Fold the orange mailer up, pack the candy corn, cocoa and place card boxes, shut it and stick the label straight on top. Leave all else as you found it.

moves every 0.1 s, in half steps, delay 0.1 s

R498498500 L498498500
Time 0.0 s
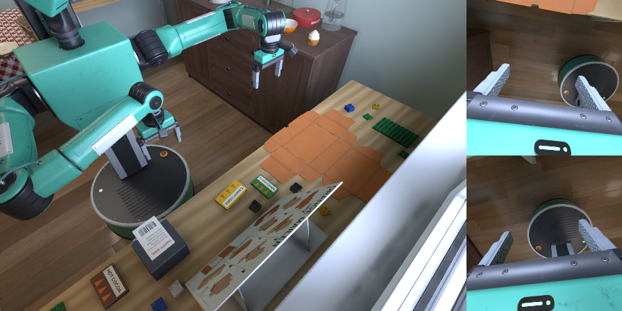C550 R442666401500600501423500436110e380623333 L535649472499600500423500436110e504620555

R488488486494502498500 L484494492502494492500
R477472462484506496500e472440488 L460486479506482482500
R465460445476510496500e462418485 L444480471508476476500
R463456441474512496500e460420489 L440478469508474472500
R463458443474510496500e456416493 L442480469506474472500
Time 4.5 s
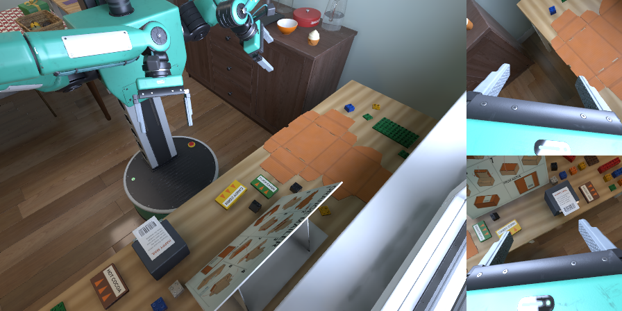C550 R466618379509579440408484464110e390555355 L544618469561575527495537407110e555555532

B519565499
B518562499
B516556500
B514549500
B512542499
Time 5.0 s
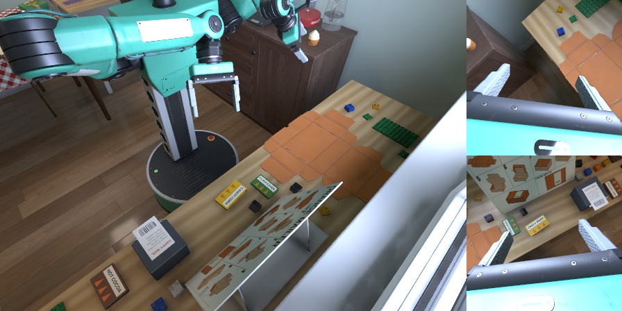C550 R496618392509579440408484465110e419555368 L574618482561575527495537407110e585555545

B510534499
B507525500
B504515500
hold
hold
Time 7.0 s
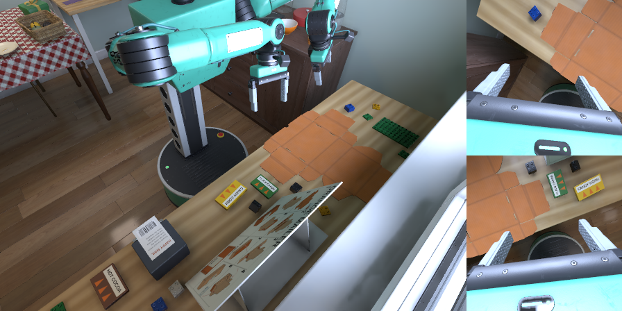C550 R535641422506596472416490447110e462571377 L592649477528595512452525416110e605578556

R533602535526486504500 L498584492492526530500e514570526
R526604530526486502500 L496582492492526528500
R522606526526488502500 L496580492490526526500
R516608520526488502500 L494580494488526526500e504558524
R512600516524488500500 L496574496488522526500e502554520
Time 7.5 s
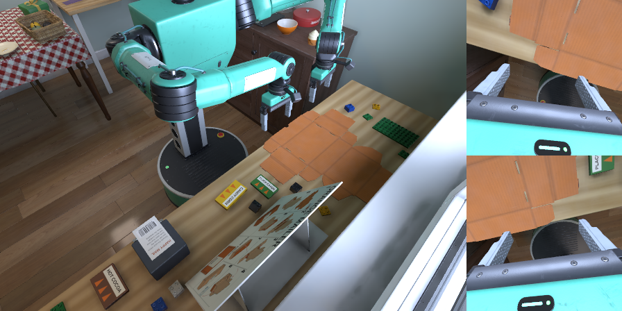C550 R542670430504600496423500436110e470594374 L592671475504600500430502429110e607594563

R506562510516492498500 L496546498492514516500e502530510
Le500510498
R496498500 L496498500
hold
hold
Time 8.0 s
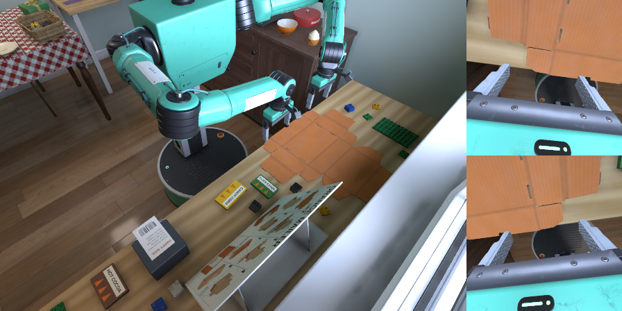C550 R543678431504600504425506434110e469601373 L592677474496600496425495434110e607598565

hold
L496496500
R496496502
hold
hold
hold
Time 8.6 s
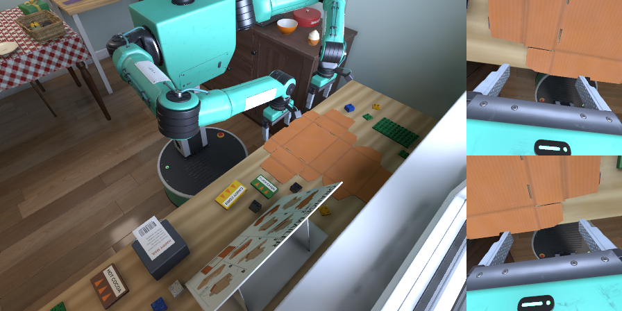C550 R543677431504600504425506434110e469601373 L592677474496600496425495434110e607598565

R488538492498500502460 L506534508498500504460
R478576484496502506460 L516570516496500506460
R474592480496502506460 L522586522494500506460
R474586482496500504460 L520580518494500506460
R482570490496500502471e506532504 L510564510496498504474e502532500
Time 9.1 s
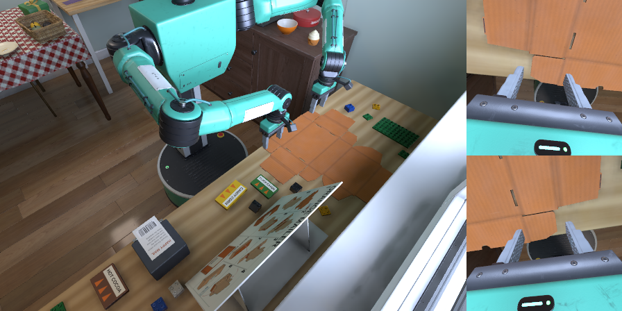C550 R539695428500600501425501434048e469610372 L596694478491599492426489434046e607604568

R496546498 L496542498e506520486
R502522504500500500500 L488520492
R500518502 L484508488
L482500488
L486488490496502506500
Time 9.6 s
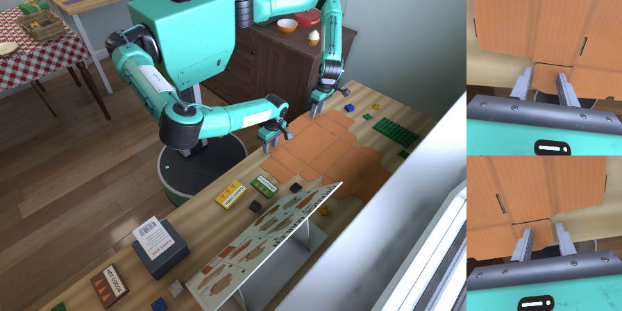C550 R538699427501600501425501434038e470611372 L595698477492599493426490433042e608606565

R500518502 L488470490488500514500
L484452488478500524500
L476444480472500530500
L466446471472500532500
L457454461472500532506
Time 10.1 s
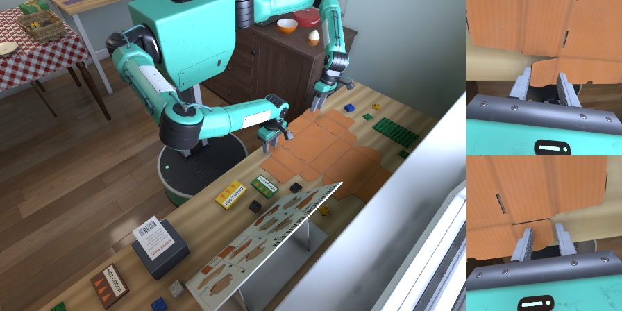C550 R538699427501600500425501434038e469612372 L592687475475594477430466437043e604607574

L447468451472502532500
L439494445476500526500
L439520445484500518500
Re510510506 L447548451492500508500e521506444
R500518502500500500500 L457554459498500498500
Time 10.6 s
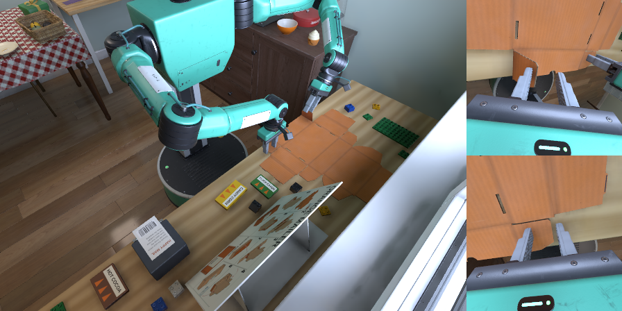C550 R538699427501600501425501434038e469612372 L579686462459584464438446443040e607608568

R498514500506500492500 L470550476504500492500
R500512502512500484500 L480548488506500492500
R506508508510500486500 L492530496504500494500
R512506512
R514500514
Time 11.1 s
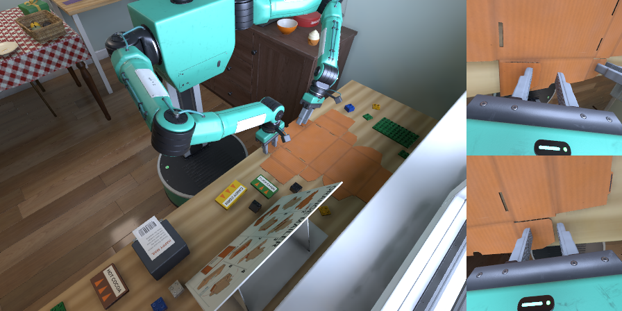C550 R539699428508599507426511434042e465613370 L575694459465588467435452441039e609608560

R514490514504500496500
R510472510512502486500
R512454512522500474500
R520446520526500468500 L494516500
R530446528529500466500
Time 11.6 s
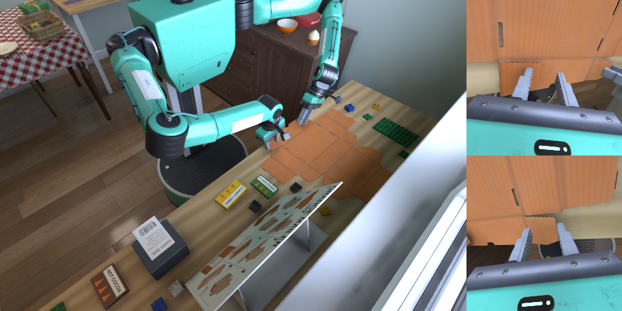C550 R541691430520596518427527437043e458614366 L575694459465588468435452441039e609608560

R541454539529500466500
R551470547526498468500
R559496553522500474500 L494516500
R561522553516500484500
R553552547506500494500
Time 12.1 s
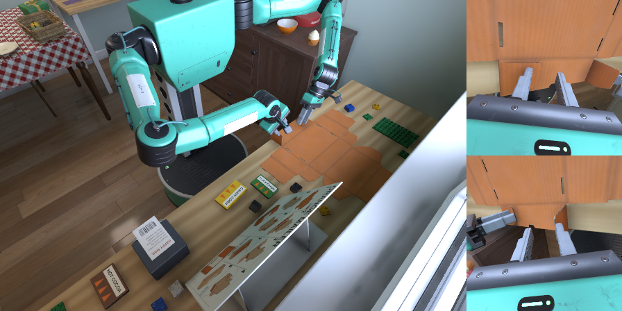C550 R553683440540585536436553444040e457621366 L575694459465588467434452441038e609608560

R543556539498500500500
R526552524494500504500
R512548512492500506500
R504530504
R500504500500500500500 L498498498500500500500
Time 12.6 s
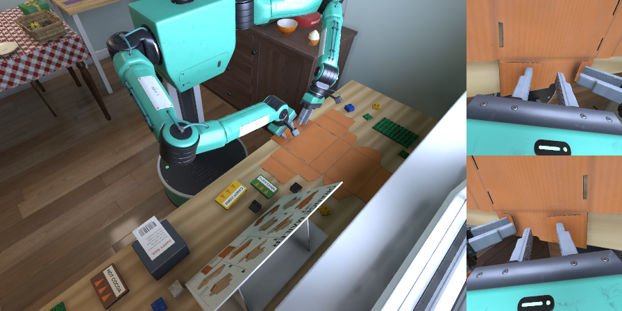C550 R559693446538586534436551443040e465626372 L575694459465588467435452441039e609608560

hold
hold
hold
hold
hold
